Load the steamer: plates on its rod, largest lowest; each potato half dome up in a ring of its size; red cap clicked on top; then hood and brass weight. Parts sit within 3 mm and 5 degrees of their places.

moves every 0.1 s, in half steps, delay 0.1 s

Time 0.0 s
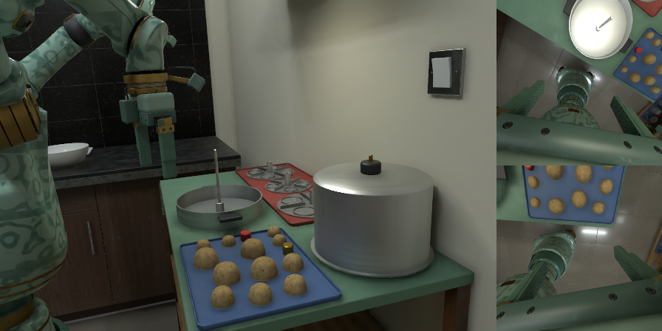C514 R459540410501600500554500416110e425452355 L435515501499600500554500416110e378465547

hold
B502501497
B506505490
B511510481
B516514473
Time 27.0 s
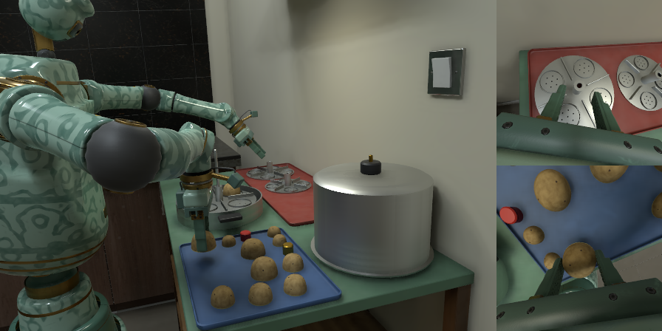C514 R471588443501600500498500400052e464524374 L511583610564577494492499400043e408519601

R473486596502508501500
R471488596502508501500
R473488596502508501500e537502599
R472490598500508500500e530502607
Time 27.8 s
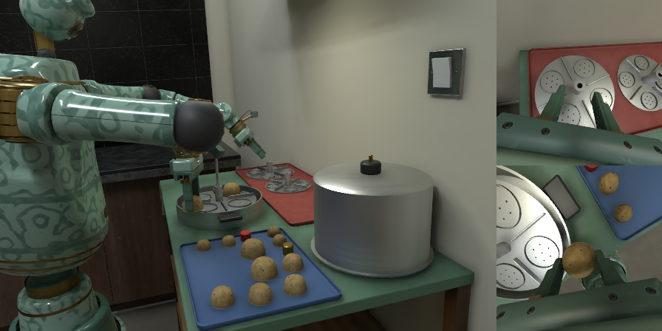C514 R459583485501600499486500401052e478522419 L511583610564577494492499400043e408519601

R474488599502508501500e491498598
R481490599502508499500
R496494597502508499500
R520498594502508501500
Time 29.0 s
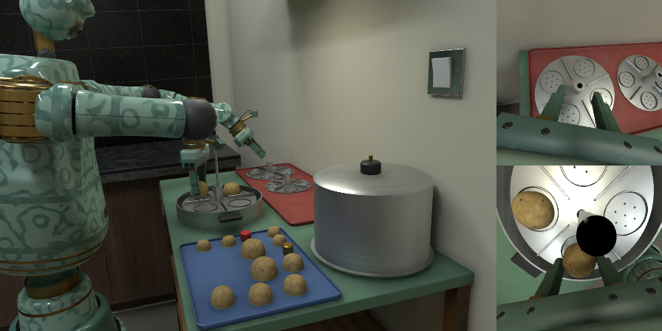C514 R460585521500600500475501403052e471524449 L511583610564577494492499400043e408519601

R500508500
R501518498
R499520498
R500516500
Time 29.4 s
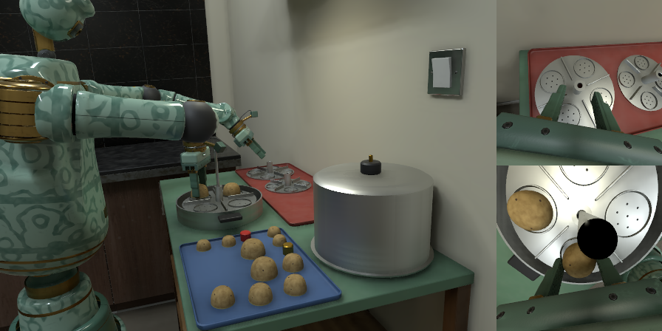C514 R460589520500600500476500403052e471526449 L511583610564577494492499400043e408519601

R500508500
hold
hold
hold
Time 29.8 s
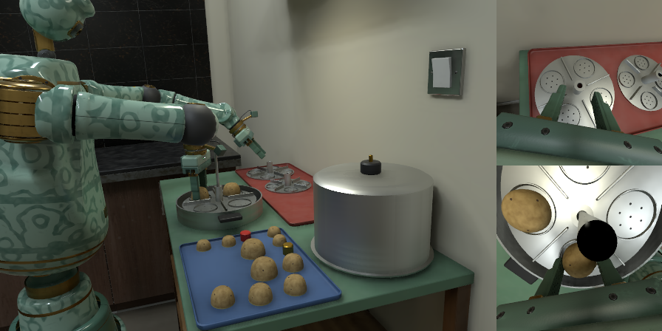C514 R460590521500600500476500403052e471527449 L511583610564577494492499400043e408519601

R500500500500500500515
hold
R498498499
hold
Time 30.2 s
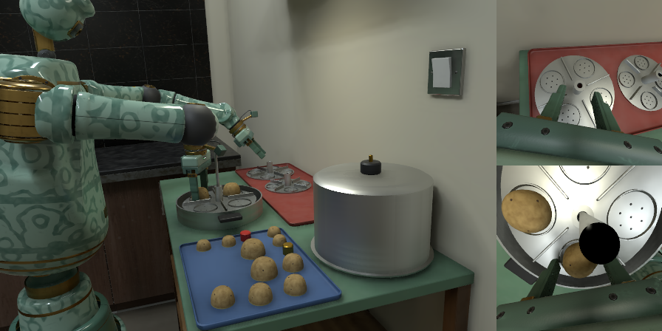C514 R460590521500600500476500403067e471527449 L511583610564577494492499400043e408519601

R499494498
R497474495e504490495
R491454487
R478448462500496500500
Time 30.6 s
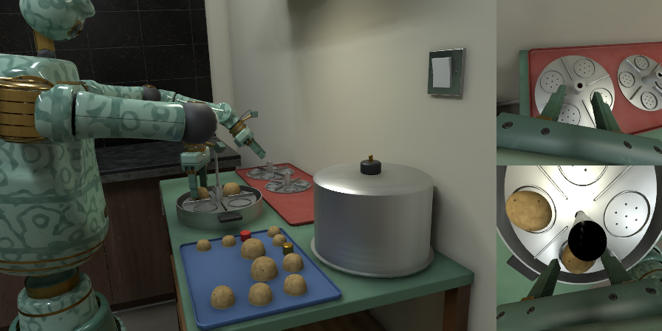C514 R460586520500600501475501403067e471526449 L511583610564577494492499400043e408519601

R465454435500492500500
R465474414500490500500
R475494403498490499500e521494423
R499504399498490501500e516506411
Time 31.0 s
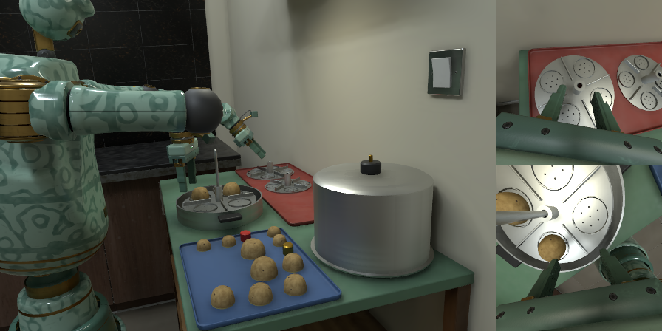C514 R453579503501600501482501402067e477519434 L511583610564577494492499400043e408519601

R525508403498490501500e512510403
R544510409498490501500e505512399
R554510412498490501500e497512399
R558510413498490501500e491512399
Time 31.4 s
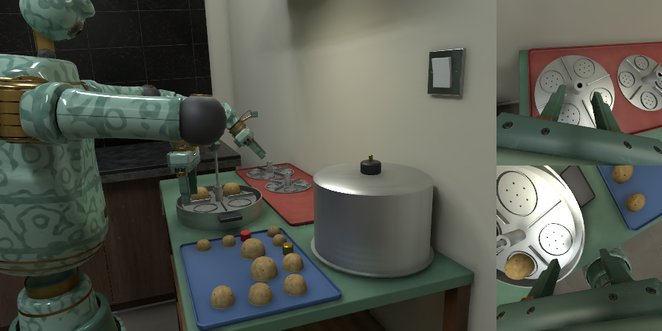C514 R460580485501600501488501401067e478521418 L511583610564577494492499400043e408519601

R558510413498490499500
R558510413498490499500
R557510415500490500500
R557510415500490500500
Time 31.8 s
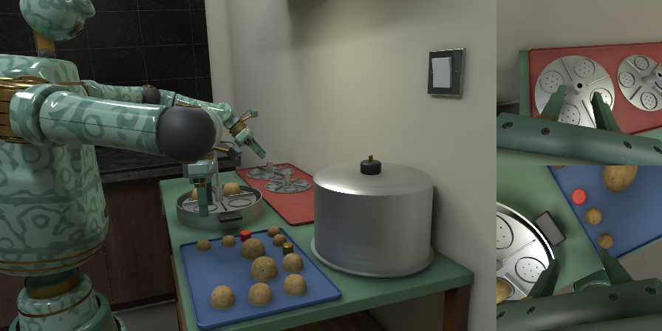C514 R474583464501600501497501400067e473524391 L511583610564577494492499400043e408519601

R557510415498492499500
R559508415498492499500
R557508415498490499500
R557510415498490499500
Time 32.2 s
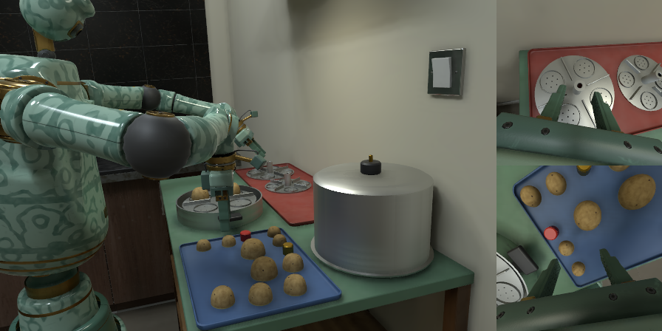C514 R487585446500600500504500400067e466524376 L511583610564577494492499400043e408519601

R556510417500492500500
R556510417500492500500
R556508419499490498500
R545506434499492498500
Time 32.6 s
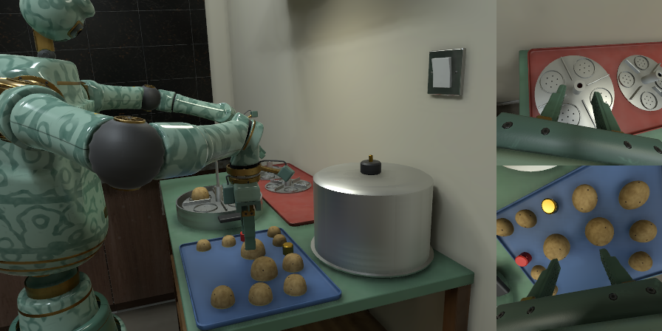C514 R498587430500600501510500401067e461524369 L511583610564577494492499400043e408519601

R531504453
R516502476500498500500
hold
R500498500
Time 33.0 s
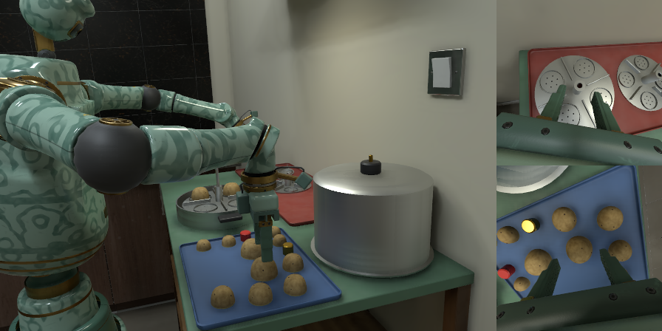C514 R504588421501600501513500401067e457524365 L511583610564577494492499400043e408519601

hold
hold
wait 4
R498522499
R498546499
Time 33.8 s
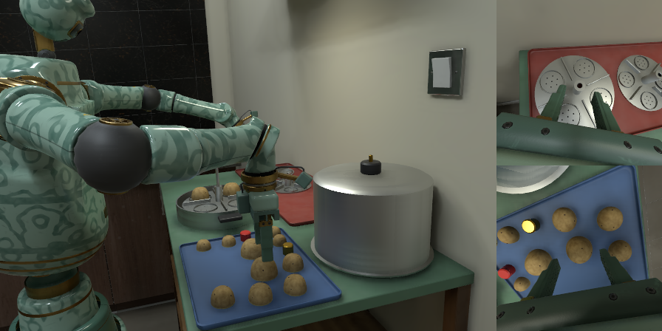C514 R504589421501600500513500401067e457525366 L511583610564577494492499400043e408519601

R498550499
R498540499
R498522499
R500508500
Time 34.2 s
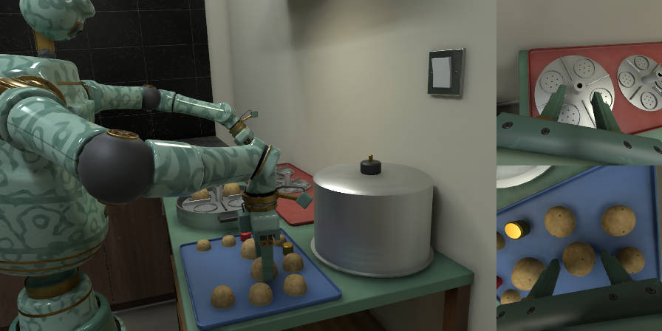C514 R504598421501600500513500401067e457528366 L511583610564577494492499400043e408519601

R500500500
hold
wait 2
R498500499500500500460
R498500499500500500460
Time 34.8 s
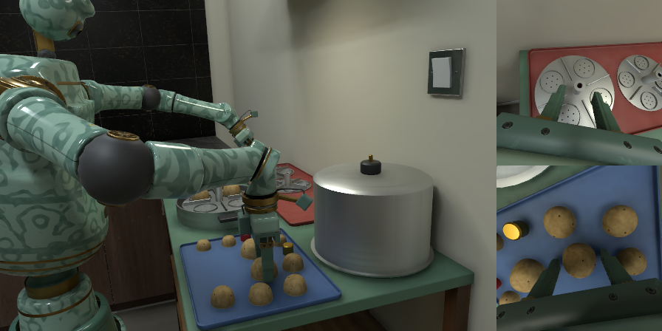C514 R504598421501600500513500401067e457529367 L511583610564577494492499400043e408519601

R500498500500500500460
R500498500500500500490
R496486505500500500490
R492462512500498500490
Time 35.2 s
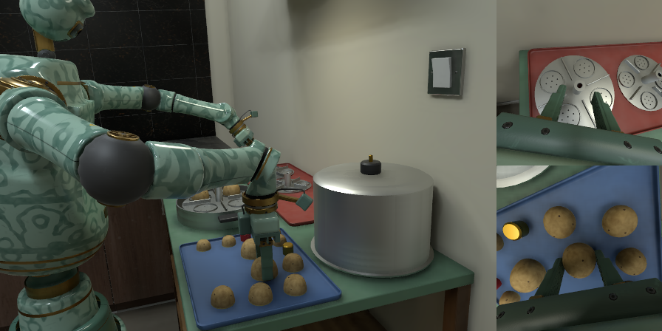C514 R504598421501600500513500401051e457529367 L511583610564577494492499400043e408519601

R484446531501492498500
R472444558500484500500
R461448580500478500500
R456456589500476500500
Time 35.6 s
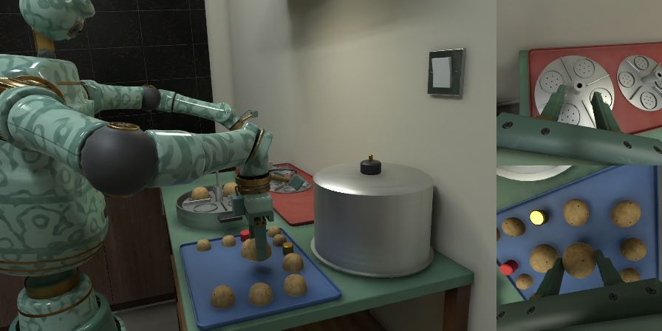C514 R499587430501600501522500402051e461525370 L511583610564577494492499400043e408519601

R453466592499474502500
R451476594499474502500
R452484596500476500500
R452490596500478500500
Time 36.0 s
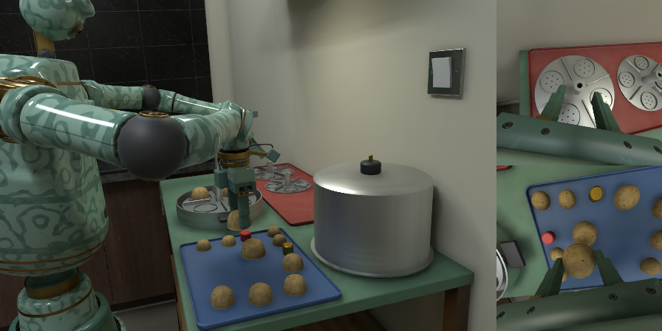C514 R489581451501600500540500408051e470524383 L511583610564577494492499400043e408519601

R450496596500476500500
R452498596502476501500e526512585
R452498596502476501500
R452498596502476501500
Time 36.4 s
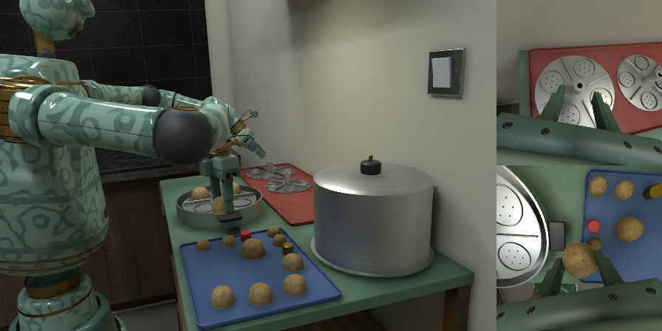C514 R480580469501600500553499415051e475525397 L511583610564577494492499400043e408519601

R453500594500476500500
R453500594500478500500
R460510578502482499500e497518579
R472526550502488499500
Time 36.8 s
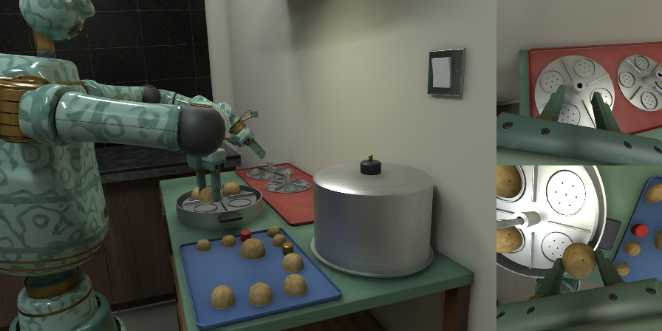C514 R470580490501600499567499426051e478525419 L511583610564577494492499400043e408519601

R487530523502494501500
R496516507
hold
hold
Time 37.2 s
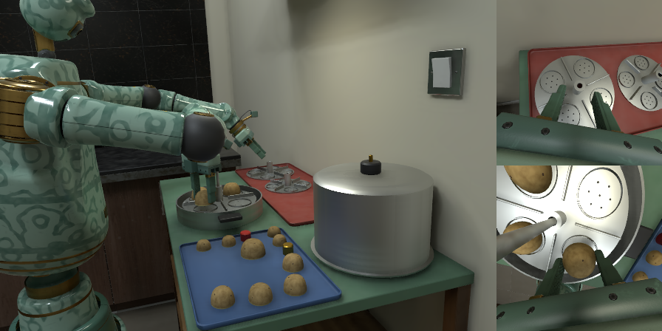C514 R466585497501600500572500430051e477530426 L511583610564577494492499400043e408519601

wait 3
R501498498
hold
R501498498
hold
hold
R498510499
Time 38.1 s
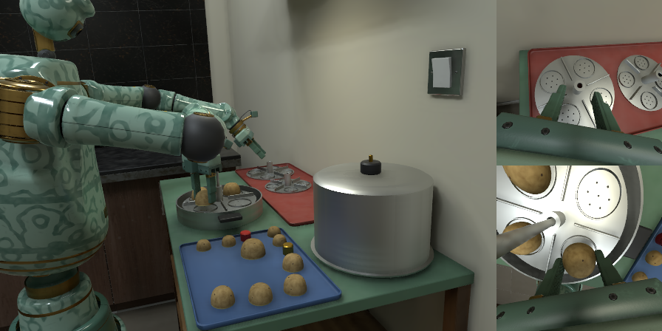C514 R466585497501600500572500430051e477530425 L511583610564577494492499400043e408519601

R498520501
R498520501
R500514500
R500508500
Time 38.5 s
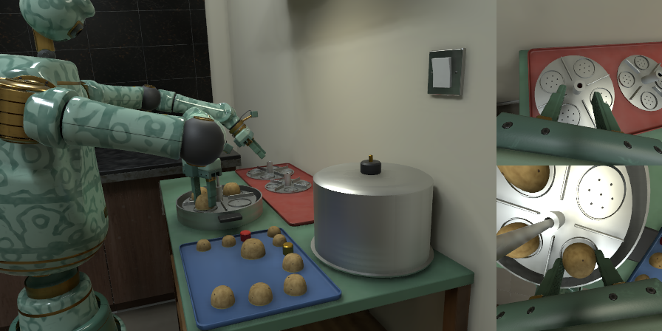C514 R466589497501600500572500430051e476533425 L511583610564577494492499400043e408519601

hold
hold
R498498499
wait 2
R498498499500500500515
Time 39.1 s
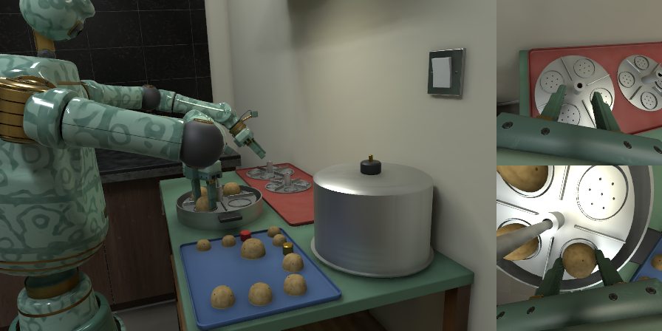C514 R466590497501600500572500430051e476533425 L511583610564577494492499400043e408519601

hold
hold
R500500500
R501486498
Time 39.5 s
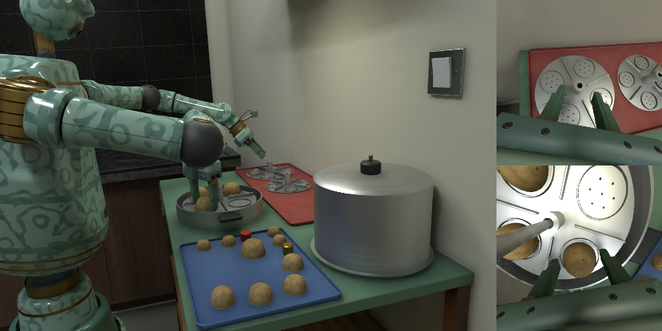C514 R466589497501600500572500430066e476533426 L511583610564577494492499400043e408519601

R502458492
R513444477500492500500
R527452452500480500500
R540470431500470500500e501496427
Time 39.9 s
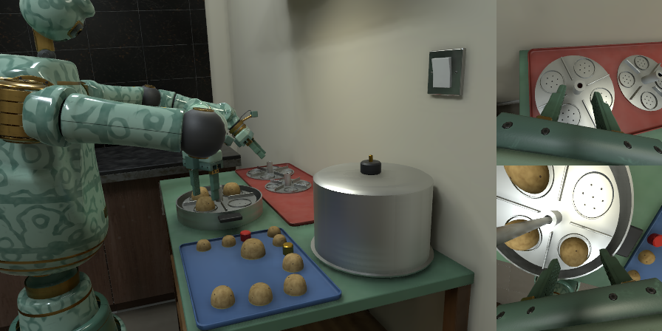C514 R469580492501600501576500435066e478526420 L511583610564577494492499400043e408519601

R551490415500464500500
R553508407500462500500
R554516405498462499500
R553520407498462499500
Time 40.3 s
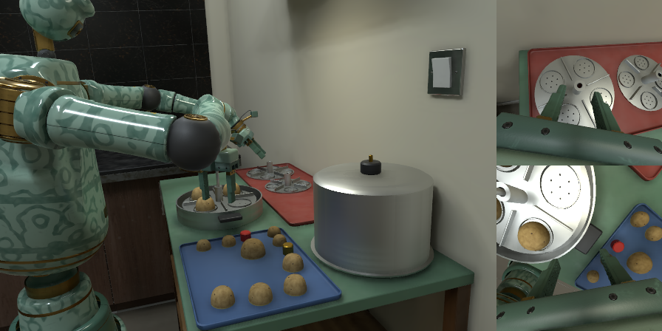C514 R481580473501600501591500459066e475530400 L511583610564577494492499400043e408519601

R553522407498462499500
R553522407500462500500e465524429
R555522408500462500500e465522435
R548520418498466499500e469514449
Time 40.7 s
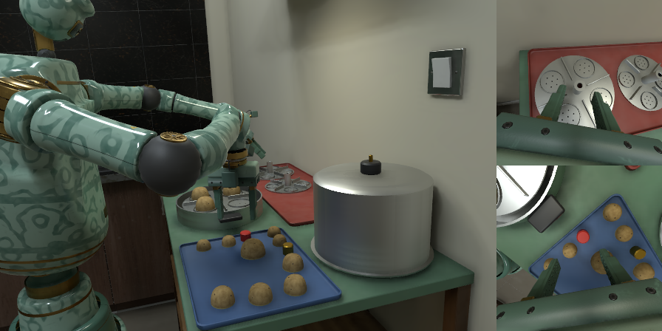C514 R493585453500600501599500486066e468534384 L511583610564577494492499400043e408519601

R536514436498472499500
R523508459500482500500
R510504482
hold
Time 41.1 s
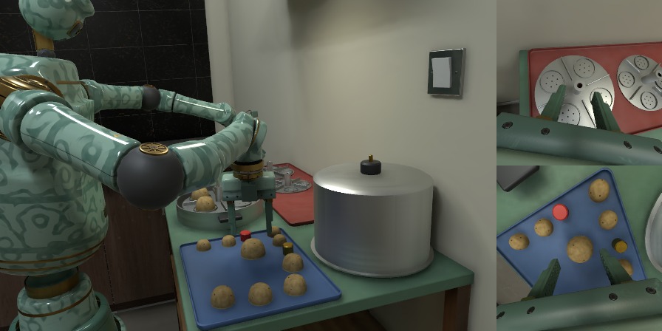C514 R498587443500600501600500500066e464535379 L511583610564577494492499400043e408519601

R498498501499500498500
R498498501
hold
R500512500
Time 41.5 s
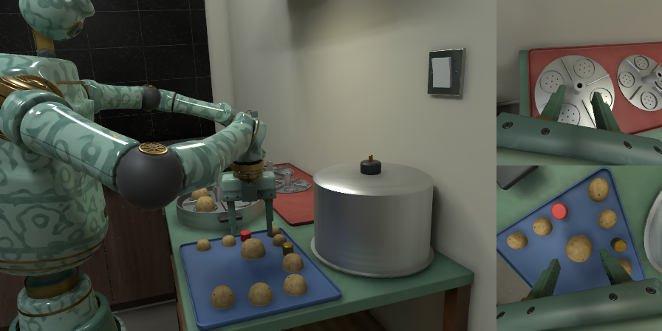C514 R498587443501600501600499501066e464535379 L511583610564577494492499400043e408519601

R499536502
R498550501
R498548499
R498532499
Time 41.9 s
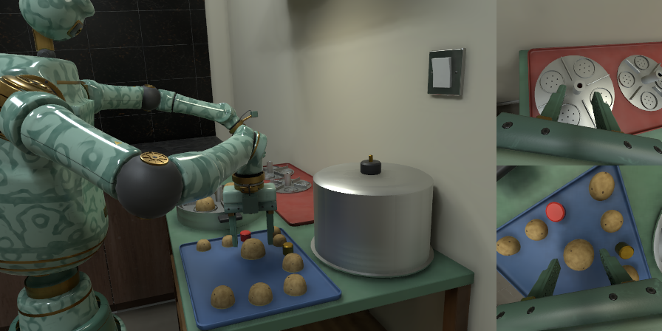C514 R498595443500600501600500500066e463539379 L511583610564577494492499400043e408519601

R498514499
hold
hold
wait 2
R498498499500500500460
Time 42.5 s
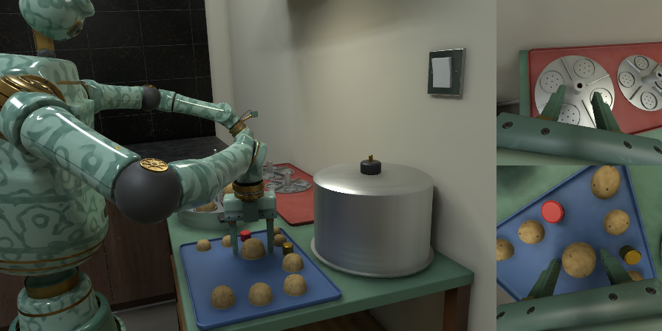C514 R498598443501600501600499500066e462541380 L511583610564577494492499400043e408519601

R498498499500500500460
R500498500500500500460
R500500500500500500490
R499496502500500500490
R498478508500500500490
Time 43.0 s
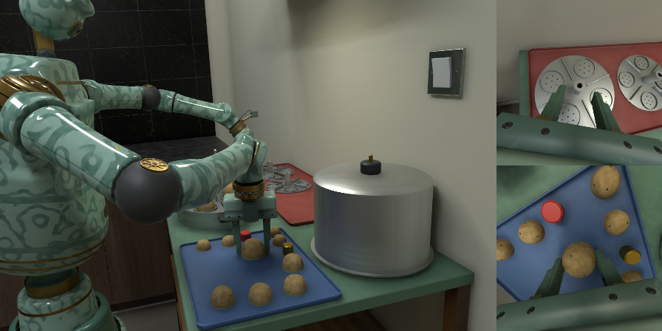C514 R498598443501600501600499500051e462541380 L511583610564577494492499400043e408519601

R497458518500496500500
R494456542500484500500
R490462566500472500500
R488468582500466500500
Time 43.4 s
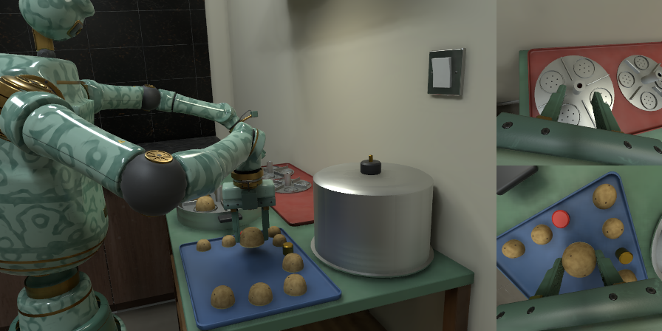C514 R497591450501600501600499509051e467538386 L511583610564577494492499400043e408519601

R488472588500466500500
R487474590501466498500
R486474588501466498500
R486474588502466501500
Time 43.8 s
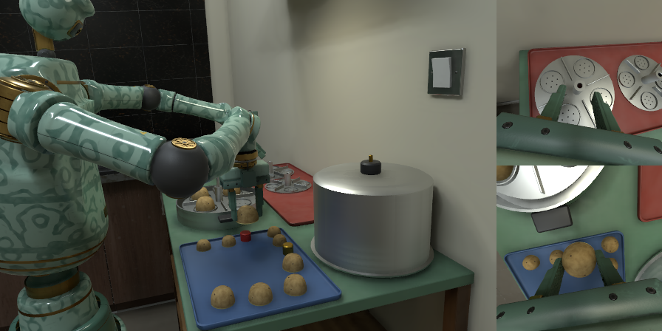C514 R495586467501600501595499531051e472537398 L511583610564577494492499400043e408519601

R485476590502466501500e513498581
R485482590501466498500e507502586
R487488590501466498500e503502589
R489494586501468498500e495504586
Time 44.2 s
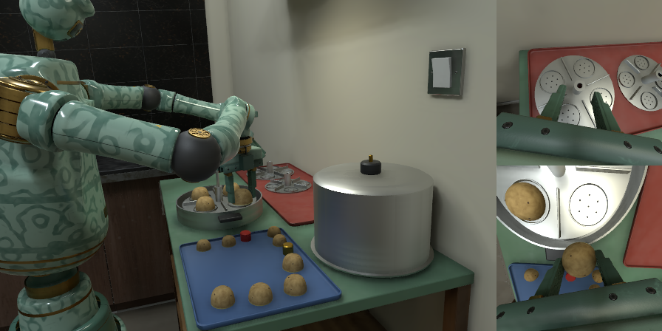C514 R492581486500600501584499554051e475536416 L511583610564577494492499400043e408519601

R489504578501470498500
R490518555502480499500
R493530529502490499500
R500522508
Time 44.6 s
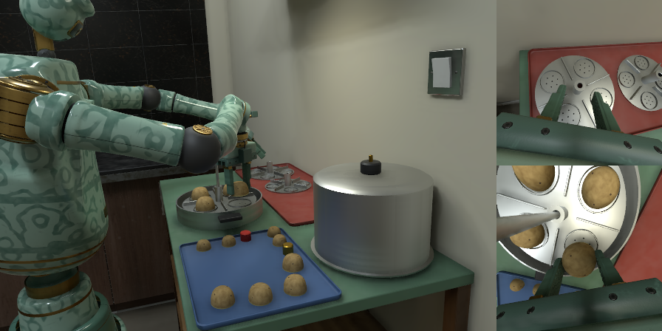C514 R490583503500600501570499571051e473539433 L511583610564577494492499400043e408519601

R500508500
hold
R498498499
hold
hold
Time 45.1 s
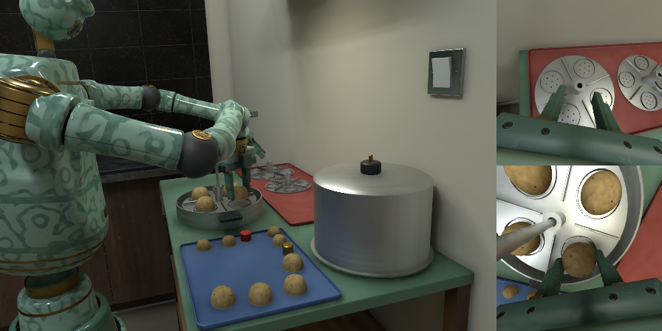C514 R490585504501600501570499572051e472540433 L511583610564577494492499400043e408519601

R498510499
R498520499
R499522498
R499516498
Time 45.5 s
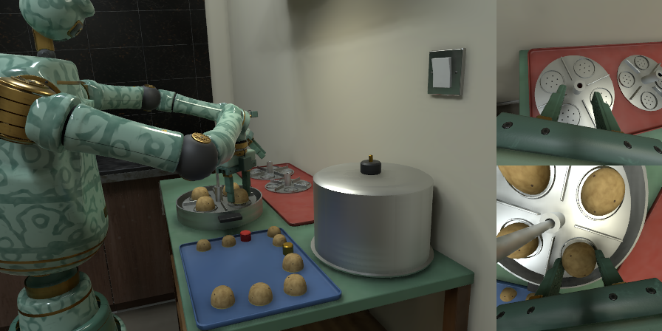C514 R490588504501600501570499572051e472541433 L511583610564577494492499400043e408519601

hold
hold
R500500500
hold
R500500500500500500515
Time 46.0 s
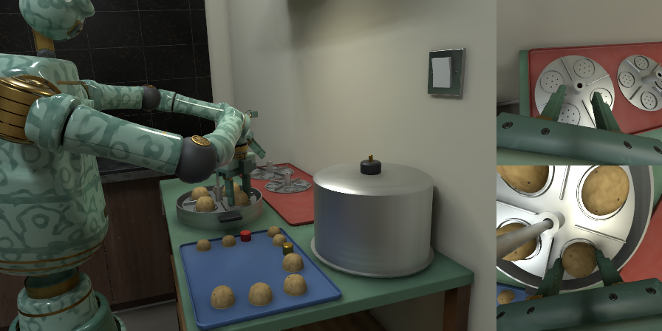C514 R490590503501600501570499572051e471542433 L511583610564577494492499400043e408519601

hold
hold
R498500499
R499496498 L500500500
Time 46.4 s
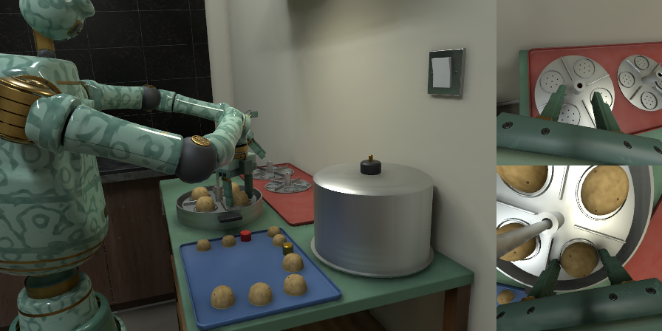C514 R490590504500600501570499572066e471542433 L511583610564577494492499400043e408519601

R500474487 L507514498
R502454471 L514528496
R508456440 L522536496501500498500
R511468409 L525540495
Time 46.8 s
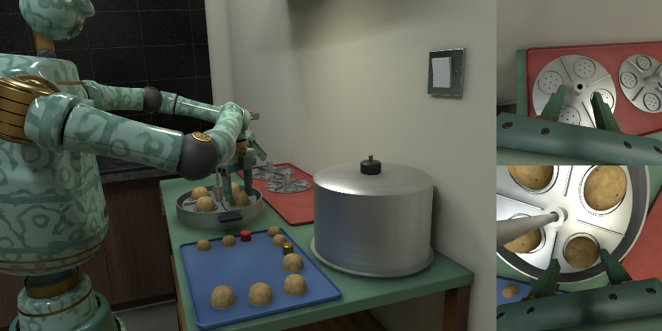C514 R490585501501600501570498572066e473540430 L513586610564577494492499400043e410522600

R512476393 L522534496
R511482388 L518522497
R511488388e489498398 L509512498
R511496388e480502402
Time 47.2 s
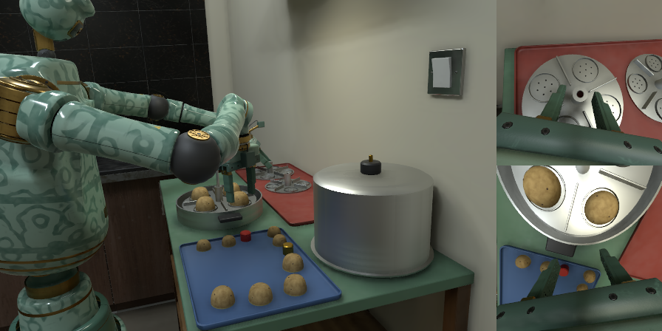C514 R492579480501600502570498572066e475536409 L518594609564576494492499400043e416528594

R511504388e473502404
R511508388e467502409 L498498501
R511512388498502501500e460502411
R510514390
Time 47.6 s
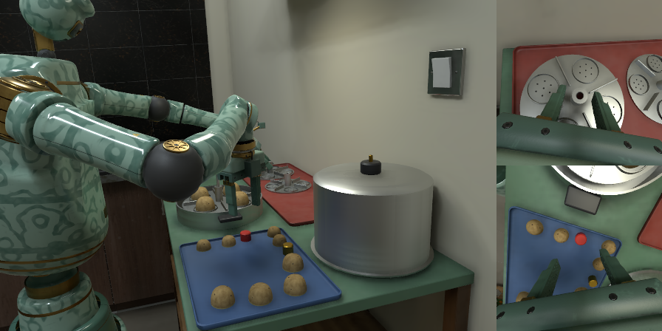C514 R495580456501600502570498572066e469537388 L518594609564576494492499400043e416529593

R510514390
R510514390
R510516390
R510516390
